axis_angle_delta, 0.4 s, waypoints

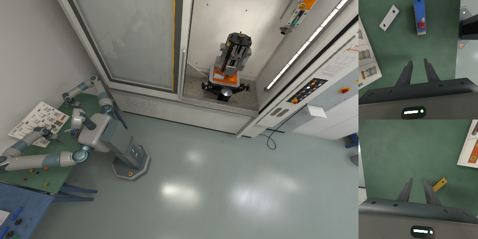R 581 -317 77, 0 0 -100, 100 0 0, 39. L 532 100 97, 0 -1 -100, -100 1 0, 39. Base. Camera -731 395 1460, 5 -52 -85, -98 -18 5

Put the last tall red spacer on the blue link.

right position: 0.0 0.0 0.0; rotation: -0.99 0.01 -0.11 0.1
left position: 6.6 15.7 -2.0; rotation: 0.99 0.07 0.10 0.4
base: 0.0 0.0 0.0
